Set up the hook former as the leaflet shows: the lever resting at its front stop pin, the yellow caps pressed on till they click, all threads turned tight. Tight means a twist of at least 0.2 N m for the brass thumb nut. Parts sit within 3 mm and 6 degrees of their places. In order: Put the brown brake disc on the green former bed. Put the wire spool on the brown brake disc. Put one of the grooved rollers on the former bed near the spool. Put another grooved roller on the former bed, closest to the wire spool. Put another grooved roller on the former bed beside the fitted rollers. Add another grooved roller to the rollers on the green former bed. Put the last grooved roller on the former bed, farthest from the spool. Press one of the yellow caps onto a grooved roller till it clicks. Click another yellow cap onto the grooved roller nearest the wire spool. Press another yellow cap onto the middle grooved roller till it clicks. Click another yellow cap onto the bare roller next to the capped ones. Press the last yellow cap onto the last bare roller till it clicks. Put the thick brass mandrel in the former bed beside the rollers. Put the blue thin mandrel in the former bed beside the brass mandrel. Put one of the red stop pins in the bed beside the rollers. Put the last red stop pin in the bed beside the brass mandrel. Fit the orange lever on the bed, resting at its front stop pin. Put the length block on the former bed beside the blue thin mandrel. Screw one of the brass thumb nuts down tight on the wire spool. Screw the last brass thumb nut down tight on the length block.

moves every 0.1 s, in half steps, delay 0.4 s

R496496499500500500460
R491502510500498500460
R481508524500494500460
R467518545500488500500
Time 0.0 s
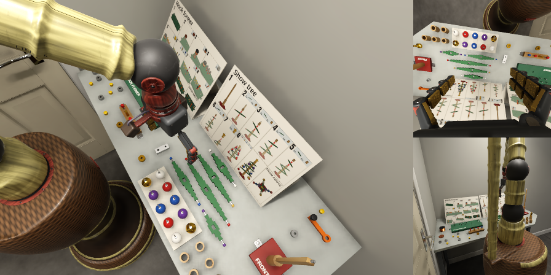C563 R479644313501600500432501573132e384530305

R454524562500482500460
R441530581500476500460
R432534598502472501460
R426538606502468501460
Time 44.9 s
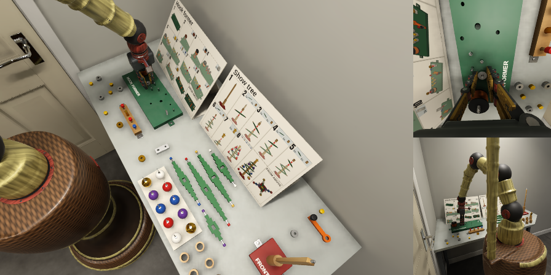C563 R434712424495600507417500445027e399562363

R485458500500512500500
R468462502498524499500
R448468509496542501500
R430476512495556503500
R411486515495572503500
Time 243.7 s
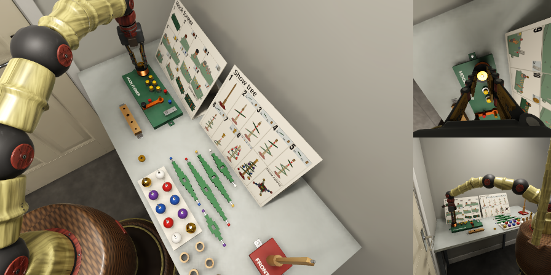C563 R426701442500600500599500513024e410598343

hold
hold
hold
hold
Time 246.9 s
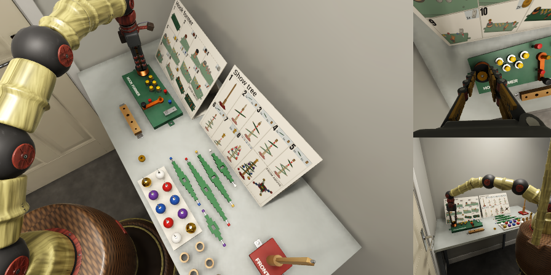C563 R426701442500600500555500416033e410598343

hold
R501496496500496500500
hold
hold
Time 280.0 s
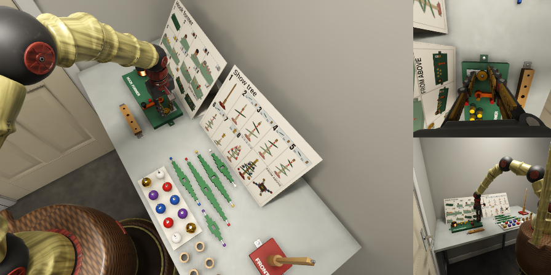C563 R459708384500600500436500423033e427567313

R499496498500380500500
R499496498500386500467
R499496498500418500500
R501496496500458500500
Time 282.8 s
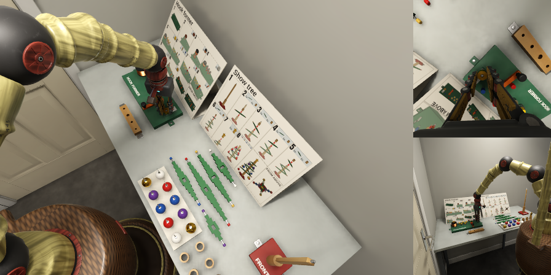C563 R459708384501600500409500541024e427567313

R503496497500626500500
R503496497500626500500
R503496497500626500500
R503496497501626498500
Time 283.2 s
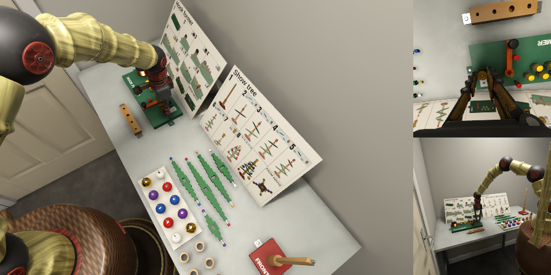C563 R459708384500600500474500597024e427567313

R503496497501624498500
R503496497500624500500
R504496495500626500500
R504496495500618500510
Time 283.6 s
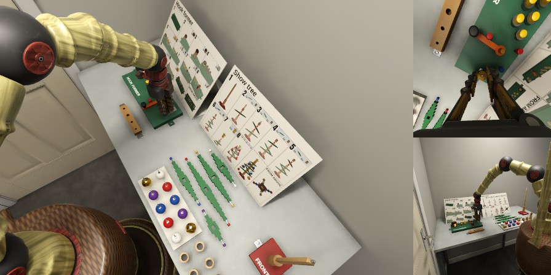C563 R459708384500600501560500580024e427567313

R504496495500578500509
R502496494500536500500
hold
hold
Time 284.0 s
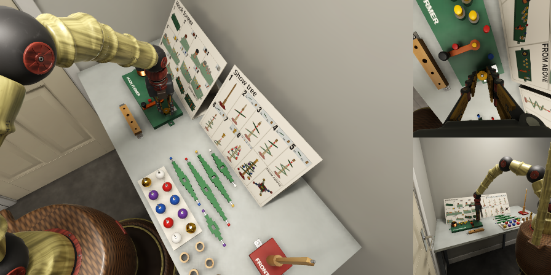C563 R459708384500600501600500504024e427567313

hold
hold
hold
R501496498
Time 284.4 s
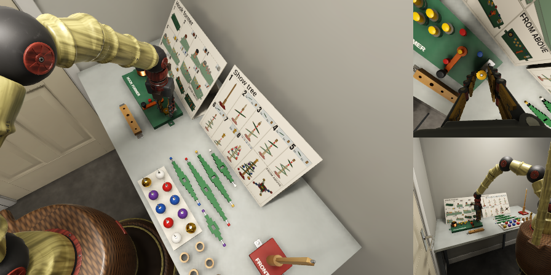C563 R459708383500600501598500479033e427567313

hold
hold
hold
R499496498500452500500
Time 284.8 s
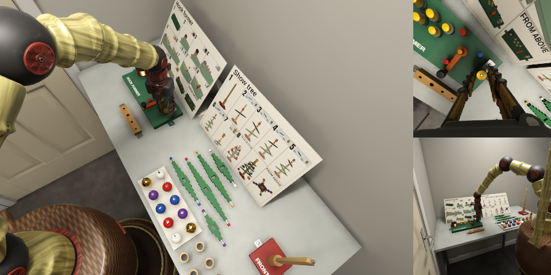C563 R459708384500600501598500479033e427567313

R499496498501402498500
R501496498501380498500
R501496496500378500500
R501496496500378500500
R501496496500378500500
R499496498500378500500
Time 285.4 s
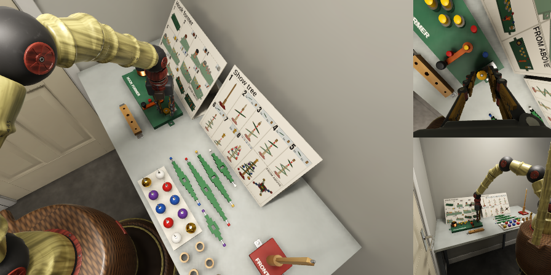C563 R459708384501600501597499523033e427567313

R499496498500378500500
R499498498500378500500
R501496496500378500500
R501496496500378500500
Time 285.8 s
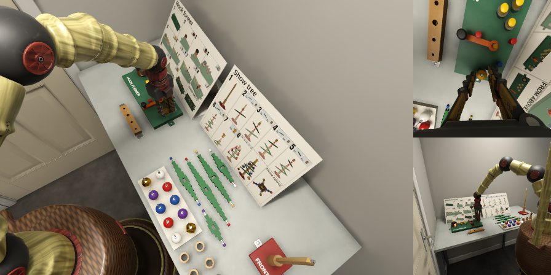C563 R459708384501600501543499590033e427567313

R501496498500378500500
R499498498500378500500
R499496498500378500500
R501496498500378500500
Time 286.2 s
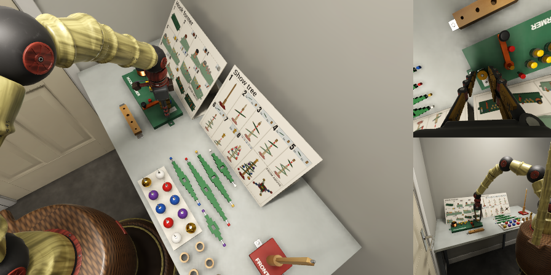C563 R459708384501600501457499590033e427567313

R501496498500378500500
R501496496500378500500
R501496496500378500500
R499496498500378500500
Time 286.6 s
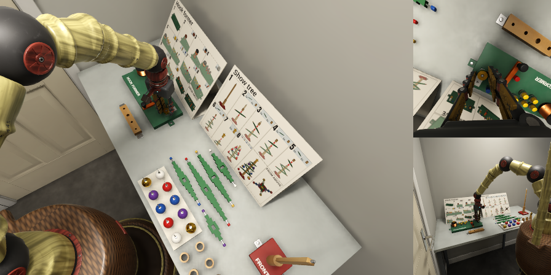C563 R459708384500600501403500523033e427567313

R499496498500380500500
R499496498502380501500
R501496498502378501500
R501496496500378500500
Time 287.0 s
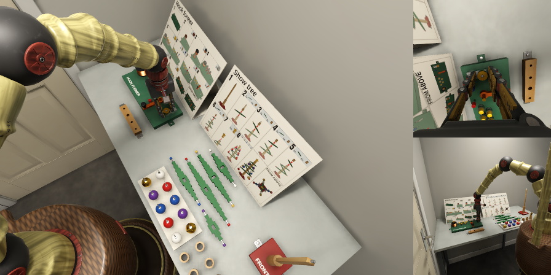C563 R459708384500600500421500439033e427567313

R501496496501378498500
R499496498500378500500
R499496498500384500467
R501496498502420501500
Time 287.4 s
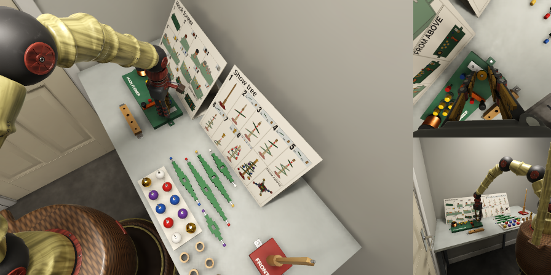C563 R459708384500600500497500400033e427567313

R501496496502460501500
R499496496500486500500
hold
R502496494
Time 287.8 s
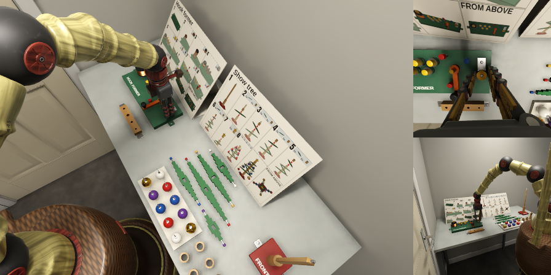C563 R459708384501600500572500431033e427567313

R502496494500500500500
hold
hold
R502496494500550500500
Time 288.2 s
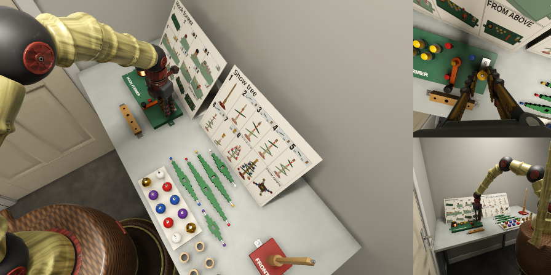C563 R459708384500600501579500439025e427567313

R502496494500600500500
R502496494500624500500
R502496494500626500500
R502498494500626500500
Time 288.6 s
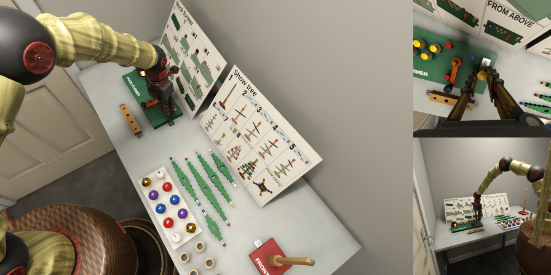C563 R459708384500600501578500437024e427567313

R502498494500624500500
R502498494500624500500
R500498494500626500500
R499498496500626500500
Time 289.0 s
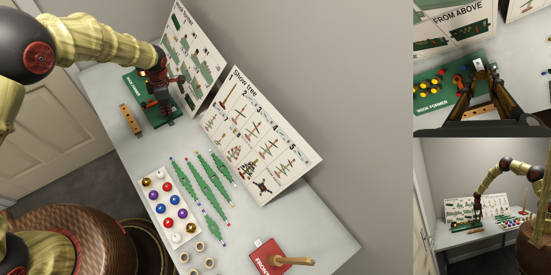C563 R459708384501600501502501400024e427567313

R499498496500624500500
R501498496500624500500
R501498496500624500500
R501498496500624500500
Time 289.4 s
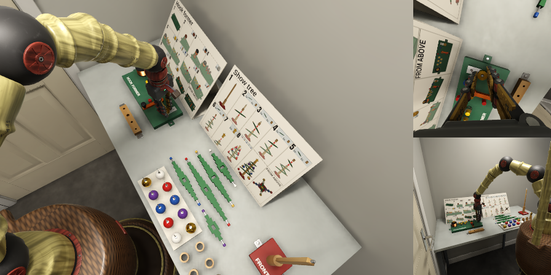C563 R459708384501600501423501436024e427567313

R501498496500624500500
R501498498500622500500
R501498498500622500500
R501498498502622501500
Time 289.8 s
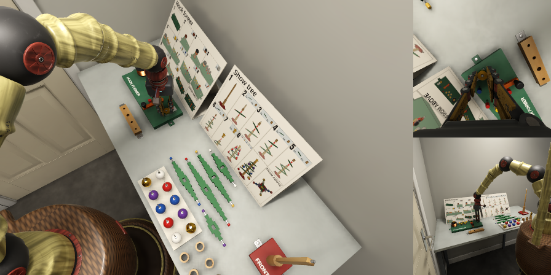C563 R459708384501600501402500520024e427567313

R502498499501624498500
R502498499501624498500
R503498497501622498500
R503498497502622501500
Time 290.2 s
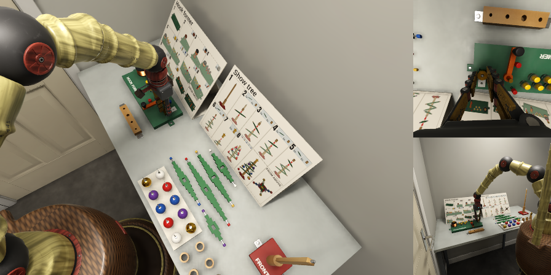C563 R459708384500600500454500589024e427567313

R503498497502624499500
R503498497501624498500
R503498497501622498500
R503498497500622500500
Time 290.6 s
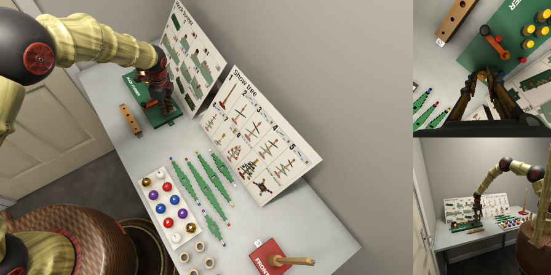C563 R459708384500600500541500591024e427568313

R503498497500616500510
R504498495500576500509
R504496495499532498500
R504496495499508498500
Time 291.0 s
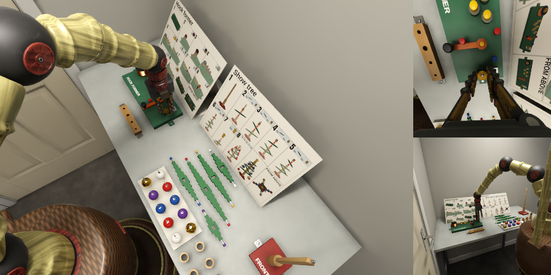C563 R459708384500600501597500525024e427567313

hold
hold
hold
hold
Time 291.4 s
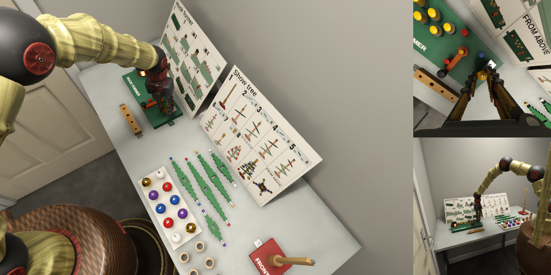C563 R459709384500600501598500479025e427567313

hold
hold
hold
R501498498500450500497
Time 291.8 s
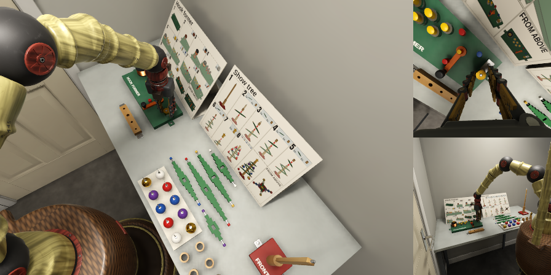C563 R459708384501600500598499479033e427567313

R499498498500400500500
R499496498499380502500
R499494496499378502500
R501496496502378501500
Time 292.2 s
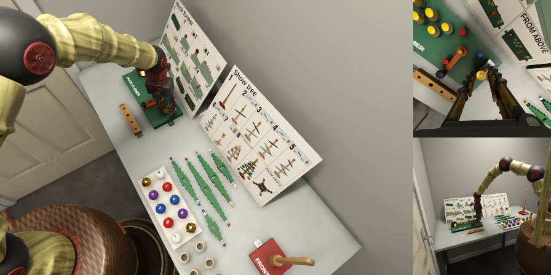C563 R459709384501600500598499482033e427568313

R501496498502378501500
R501496498500378500500
R501496498500376500500
R499498498500376500500
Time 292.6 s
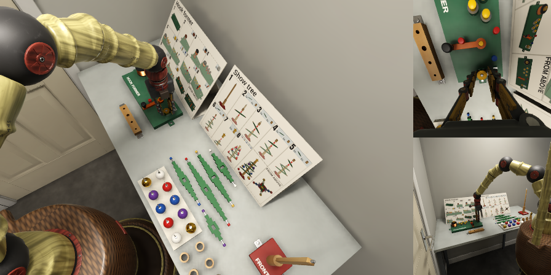C563 R459709384501600500577499564030e427567313

R499496496500378500500
R499496496500378500500
R501496498500378500500
R501496498500378500500
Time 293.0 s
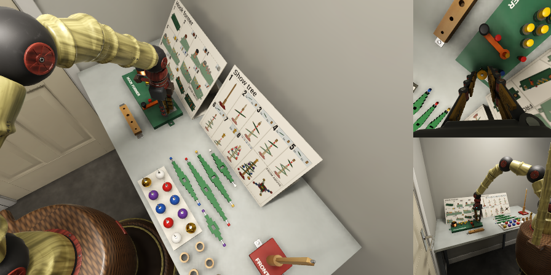C563 R459709384500600501498499600030e427567313

R501496498500376500500
R501496496500376500500
R501496496500378500500
R499496498500378500500
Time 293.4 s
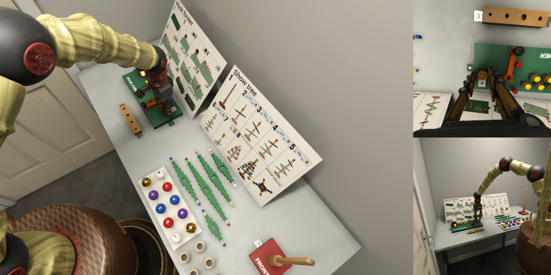C563 R459709384500600501421500561030e427567313

R499496498500378500500
R499498498500376500500
R501498498502376501500
R501496498502378501500
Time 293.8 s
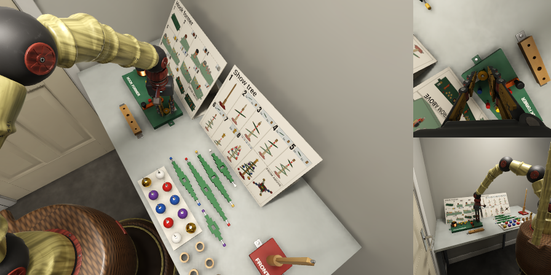C563 R459708384500600500403500477030e427568313

R501494496500378500500
R499496496500378500500
R499498498500378500500
R499498498500378500500
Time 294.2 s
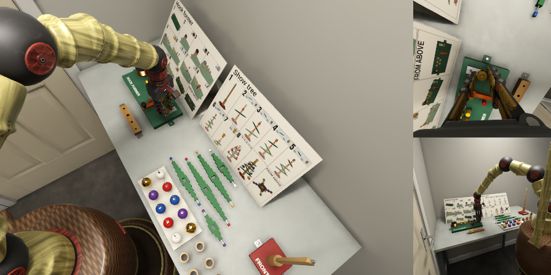C563 R459709384500600501458501409030e427568313

R501496498502384501500
R501494498502426501500
R501494496500472500500
R499496496
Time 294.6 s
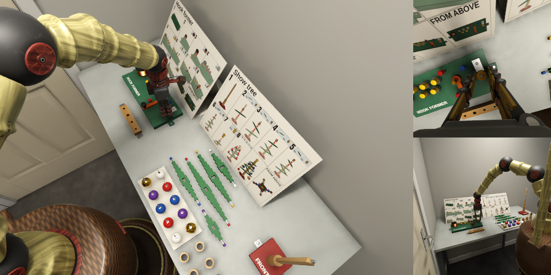C563 R459709384500600500544500410030e427568313

hold
hold
hold
R501496498500500500470
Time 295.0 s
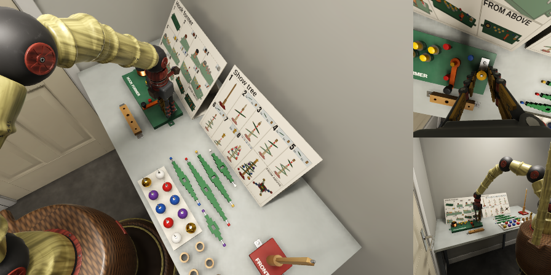C563 R459708384500600500578500438030e427568313

hold
hold
hold
hold
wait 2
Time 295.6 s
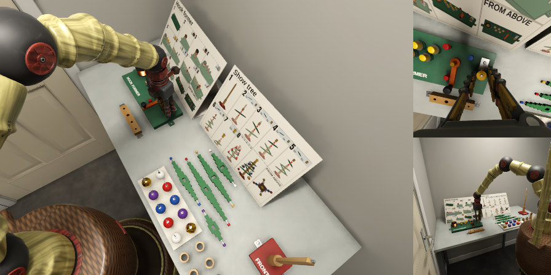C563 R459709384500600500578500438027e427568313

hold
R502496494500526500500
R502496494500568500500
R501496496501600498500
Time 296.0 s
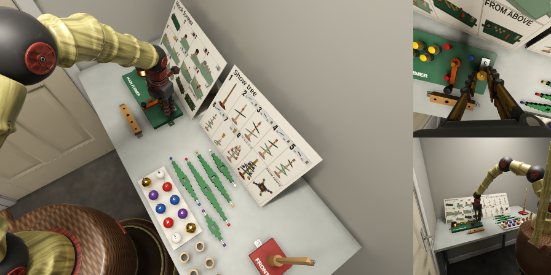C563 R459709384500600500578500438024e427568313

R501496496501612498500
R501496496500614500500
R501496496500614500500
R501496496500614500500
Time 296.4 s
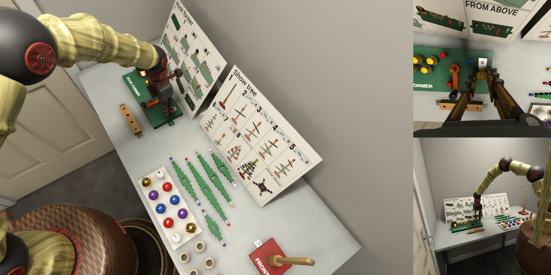C563 R459709384500600500546500411024e427568313

R501496496500614500500
R501496496500614500500
R501496496500612500500
R501496496500612500500
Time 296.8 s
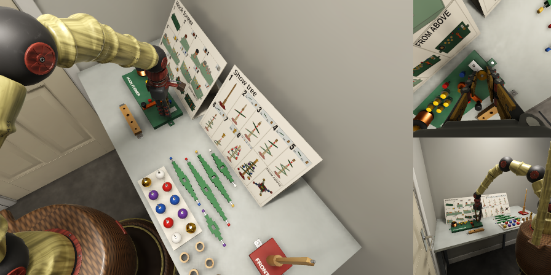C563 R459709384500600501466501406024e427568313

R501496496500614500500
R501496496500614500500
R501496496500612500500
R501496496500612500500
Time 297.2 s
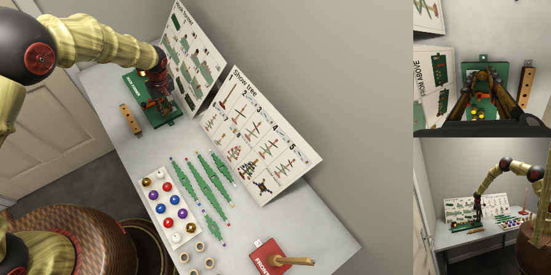C563 R459709384500600501408501460024e427567313

R503496497500614500500
R503496497500614500500
R503496497500614500500
R503496497500606500500
